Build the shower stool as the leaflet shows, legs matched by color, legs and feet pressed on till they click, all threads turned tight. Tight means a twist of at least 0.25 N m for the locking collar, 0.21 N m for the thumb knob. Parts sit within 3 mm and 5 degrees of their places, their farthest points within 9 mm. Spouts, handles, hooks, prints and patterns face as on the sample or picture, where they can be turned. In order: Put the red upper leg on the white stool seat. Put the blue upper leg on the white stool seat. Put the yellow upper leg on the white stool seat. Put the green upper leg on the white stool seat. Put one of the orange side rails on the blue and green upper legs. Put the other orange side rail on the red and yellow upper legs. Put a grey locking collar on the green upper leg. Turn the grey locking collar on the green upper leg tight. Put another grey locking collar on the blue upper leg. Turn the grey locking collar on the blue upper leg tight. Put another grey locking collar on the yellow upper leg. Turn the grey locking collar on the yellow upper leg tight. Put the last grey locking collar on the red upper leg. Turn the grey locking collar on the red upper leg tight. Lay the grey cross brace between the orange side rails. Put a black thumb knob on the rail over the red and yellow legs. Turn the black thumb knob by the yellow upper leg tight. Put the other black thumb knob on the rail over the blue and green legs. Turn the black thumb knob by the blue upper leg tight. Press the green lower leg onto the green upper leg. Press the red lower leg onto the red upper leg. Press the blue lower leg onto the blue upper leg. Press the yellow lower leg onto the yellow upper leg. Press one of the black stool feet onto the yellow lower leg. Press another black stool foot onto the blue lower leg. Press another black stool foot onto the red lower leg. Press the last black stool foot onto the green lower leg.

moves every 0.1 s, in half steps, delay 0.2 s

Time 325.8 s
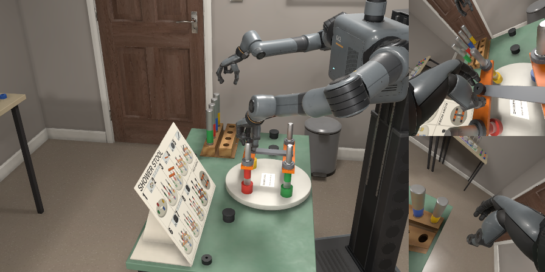C527 R524668718500600500407500538049t517514624i526579624m506580625r487541567e636623725 L537681590501600499544499410041t517482623i526425625m506424625r487460566e586598495

L501500504499400502500
L499498504499396502500e501582538
L499498504499396502500
L499500504498398501500
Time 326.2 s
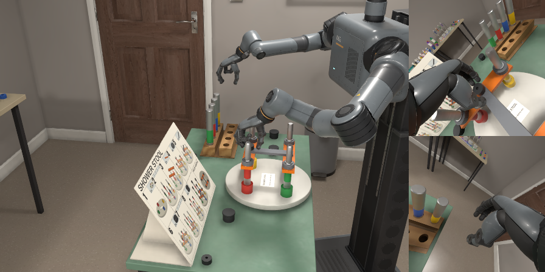C527 R524668718500600500407500538049t517514624i526579624m506580625r487541567e636623725 L537681590501600500591499459041t517482623i526425625m506424625r487460566e592617495

L499502502498410501500e470550570
L499500502498426501500
L500500500498454501500e483518543
hold
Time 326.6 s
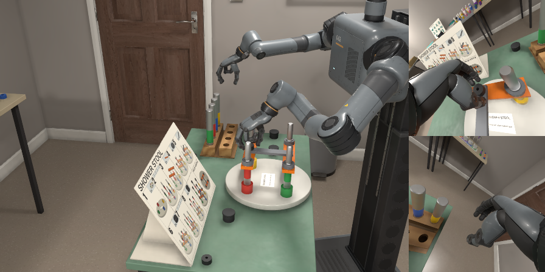C527 R524668718500600500407500538049t517514624i526579624m506580625r487541567e636623725 L537681590500600501596500529041t517482623i526425625m506424625r487460566e589631508

hold
L502500499
hold
L499500502e512522508
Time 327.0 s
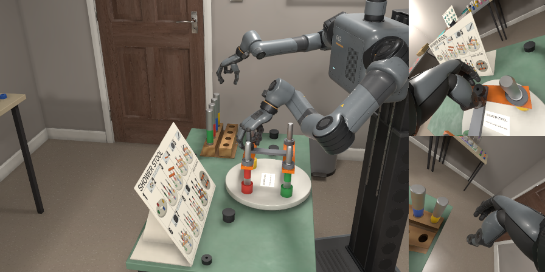C527 R524668718500600500407500538049t517514624i526579624m506580625r487541567e636623725 L537681590499600500591501542041t517482623i526425625m506424625r487460566e586634513

Le531546516
Le540556520
L502498501e541554523
Le539548524
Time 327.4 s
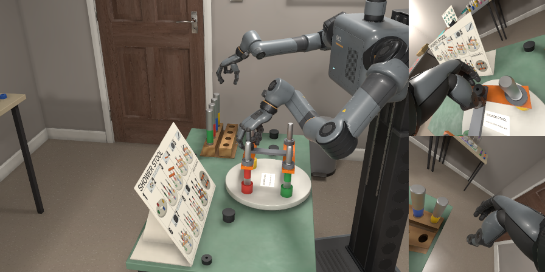C527 R524668718500600500407500538049t517514624i526579624m506580625r487541567e636623725 L537681590500600500591500541041t517482623i526425625m506424625r487460566e590638515

hold
hold
hold
Li500501500m500501500
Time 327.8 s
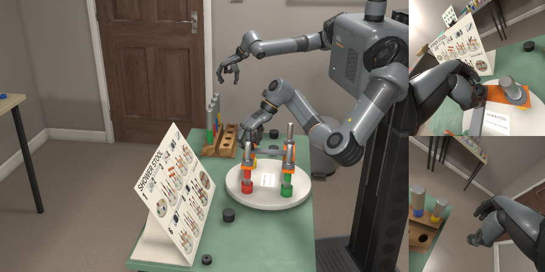C527 R524668718500600500407500538049t517514624i526579624m506580625r487541567e636623725 L537681590500600500591500542041t517482623i526425625m506424625r487460566e597648519

L500500500500504500500t500494500i499507500m500507500
L500502500500508500500t500489500i499512500m500512500
L500502500500514500500t500489500i499506500m500506500
L501502498500518500500t500496500i499506499m500501499
L502502499501536498500t501494498i499506498m500506498
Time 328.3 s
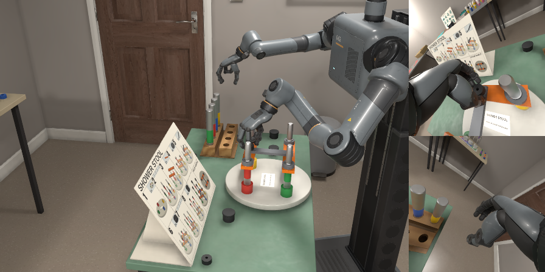C527 R524668718500600500407500538049t517514624i526579624m506580625r487541567e636623725 L537681590500600500592500539029t517477624i525431625m506431625r487460566e597647518

L501502498501558498500t502479493i499514496m500514495r500499498
L501502496500578500500t504465485i498521493m500520492r500500497
L503500497500594500500t504463483i498521492m500520491r500500497
L501502496501600498500t504464484i498520493m500519492r500500497
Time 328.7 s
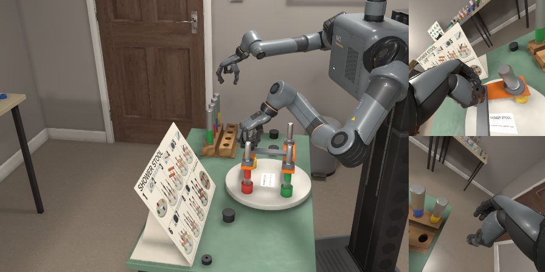C527 R524668718500600500407500538049t517514624i526579624m506580625r487541567e636623725 L537681590500600499599500512022t517473623i525435625m506434624r487460566e598643510

L500502494502602499500t503466486m500518492r500500497
L500502494502602499500t502470488i499518494m500517493r500500497
L498502493501600498500t502473490i499516495m500515494r500500497
L496502493501602498500t501478493i499513496m500513496
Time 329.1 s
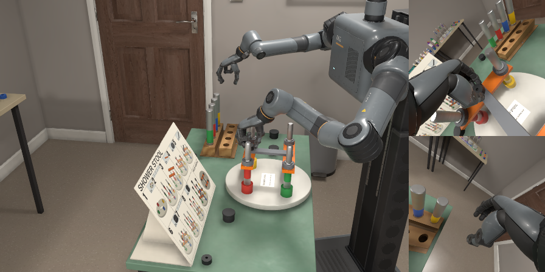C527 R524668718500600500407500538049t517514624i526579624m506580625r487541567e636623725 L537681590500600499582499442021t518472623i525435625m506434624r487460562e599629496

L494502492500600500500t501480493m500512496r500499498
L492502493500600500500t501482494i499512497m500511496r500499498
L491502495501602498500i499511497
L493502496501604498500i499512497r500499499
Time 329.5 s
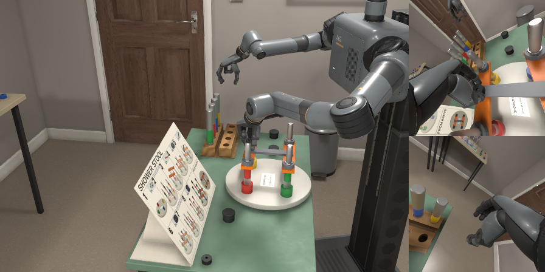C527 R524668718500600500408500538049t517514624i526579624m506580625r487541567e636623725 L537681590500600499520499402021t517472623i525435625m506434625r487459559e589611495

L492502498498606499500t500479494i499514496m500512496
L492502498498604499500t500477493m500514495r500499499
L492502500498604499500t500477492i499515495
L494502500498604499500t500478493m500513495
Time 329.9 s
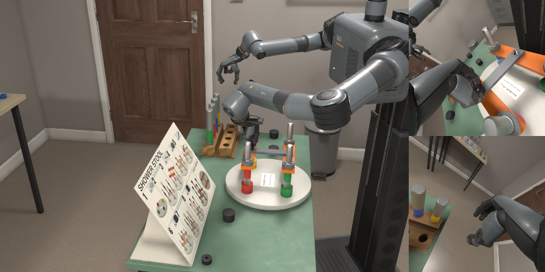C527 R524667718500600500407500538049t517514624i526579624m506580625r487541567e636623725 L537681590500600500446500416022t518472623i525434625m506434625r487458557e578612508

L494500500498604499500t500479493i499514496
L495500503498604499500
L495502503498604501500
L497502503498604501500t501480494i499513496m500513495
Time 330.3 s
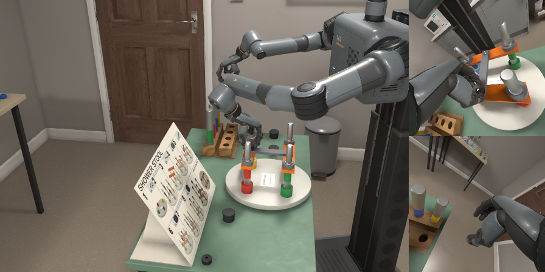C527 R524668718500600500407500538049t517514624i526579624m506580625r487541567e636623725 L537681590500600501403500478021t517472623i525435625m506433625r486457556e569613526

L497500503498604501500
L499500504500604500500t501481494i499512496m500512495
L499500502500596500500m500512496
L499500502498584499500
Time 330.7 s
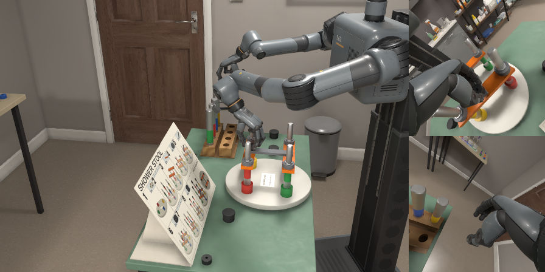C527 R524668718500600500407500538049t517514624i526579624m506580625r487541567e636623725 L536681590500600500414500552022t516472623i525435625m506433625r486457556e566611538

L502500501498558501500t502479493
L502500501499526502500
L500500500500506500500
Lt502477492i499512496m500512495
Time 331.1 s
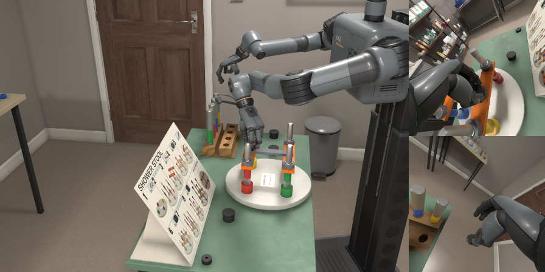C527 R524668718500600500407500538049t517514624i526579624m506580625r487541567e636623725 L536681590500600500459500591022t516473623i525436625m506434625r486457556e565608539

Lt502478493
Lt501489497i500506498m500506498
L500498500t500501500i500499500m500500501e498488501
Lt500501500m500499500e494478505
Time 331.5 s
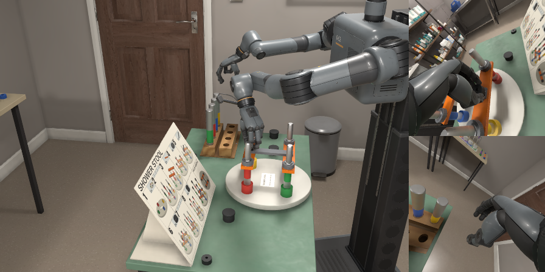C527 R524668718500600500407500538049t517514624i526579624m506580625r487541567e636623725 L536681590500600500461500592022t516473623i525436625m506434625r486457556e565608539

L500498500t500501500i500499500m500498500
L500498500500482500500t500501500i500498500e495478509
L500498500500454500500t500503500i500497500m500497500e493462517
L498498499499428502500t500508500i501491500m500492499r500501504e494472513
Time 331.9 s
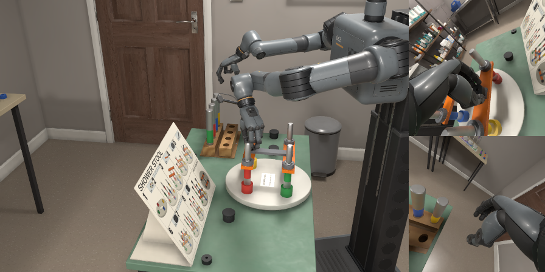C527 R524668718500600500407500538049t517514624i526579624m506580625r487541567e636623725 L536681590500600500460500592026t516475623i525434625m506432625r486457556e564605540

L498498499499410502500t500506500m500493499r500501505
L499498498502400501500r500501505e503512476
L499500496502400501500m500499500r500501506
L499500496502400501500t501500500r500501505
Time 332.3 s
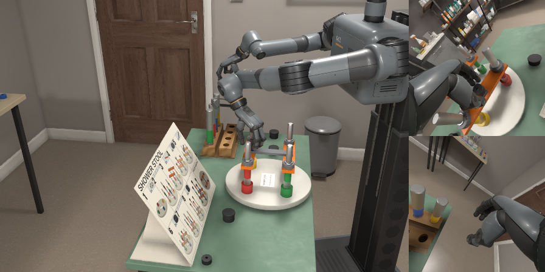C527 R524668718500600500407500538049t517514624i526579624m506580625r487541567e636623725 L536681591499600499416500555040t516482623i526425625m506425624r487459560e563601541

L501500498502400501500
L501500498500402500500r500500502
L501500498500402500500
L503500497502400501500e532494416
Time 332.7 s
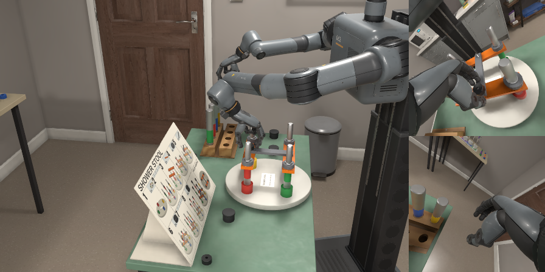C527 R524668718500600500407500538049t517514624i526579624m506580625r487541567e636623725 L536681590499600499402499482041t517482623i526424625m506424624r487460566e566604531

L503500497502400501500
L503500497502400501500
L503502497502402501500e543474427
L502500499501410502500
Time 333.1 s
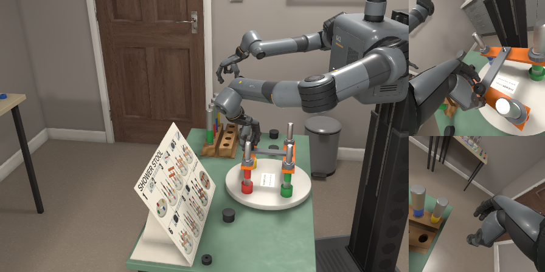C527 R524668718500600500407500538049t517514624i526579624m506580625r487541567e636623725 L536681590500600499441499420041t517482623i526424625m506424624r487460567e573603513

L502500499501422502500
L504500501501428502500
L506500502502432501500e528494469
L508498502502436501500e535534469
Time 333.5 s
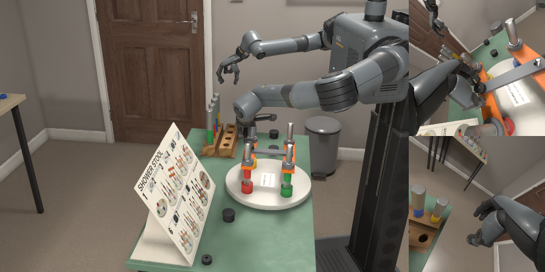C527 R524668718500600500407500538049t517514624i526579624m506580625r487541567e636623725 L536681589500600499502499400041t517482623i526424625m506424624r487460567e581597501

L508500502500436500500
L505502504499426502500
L503502503499412502500e533584493
L501500504499404502500
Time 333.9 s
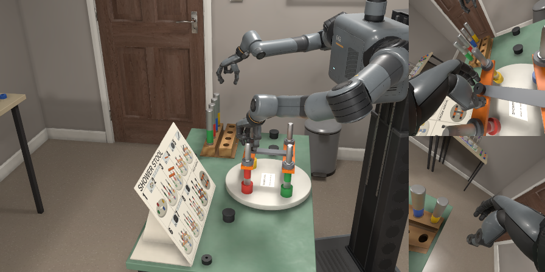C527 R524668718500600500407500538049t517514624i526579624m506580625r487541567e636623725 L537681589501600499550499413041t517482623i526424625m506424624r487460567e587601495

L501498504499400502500e506580527
L501500504499400502500
L499500504499400502500e481570561
L499500502498408501500
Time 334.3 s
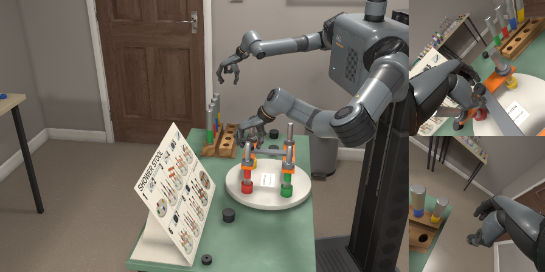C527 R524668718500600500407500538049t517514624i526579624m506580625r487541567e636623725 L537681590501600500595499468041t517482623i526424625m506424624r487460567e592619496

L501500502498418501500
L501500502498444501500
L502500501
L502500499498496499500
